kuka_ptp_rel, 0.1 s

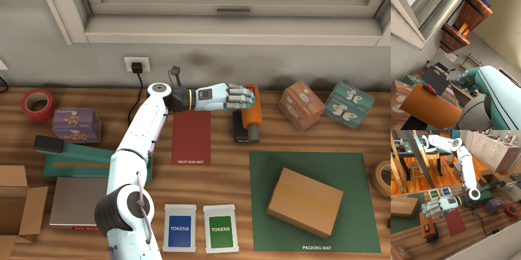R joints 69 78 -47 51 140 -74 -68, 21 -824 233, -74 2 -67, -67 2 74, 86, tips 15 -3 124, 21 96 126, 4 100 125, -12 99 121, -28 100 105. Torso joints 771. Camera 179 -262 1230, -2 -43 -90, -100 6 0

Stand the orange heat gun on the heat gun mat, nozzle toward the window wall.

PTP_REL {A1 0.77, A2 0.69, A3 0.23, A4 -0.09, A5 -0.27, A6 0.67, A7 0.68}
GRIP(77.3)
SET_thumb({thumb_x 0.1, thumb_y 1.5, thumb_z 0.1})
SET_ring({ring_x 0.0, ring_y -1.4, ring_z 0.0})
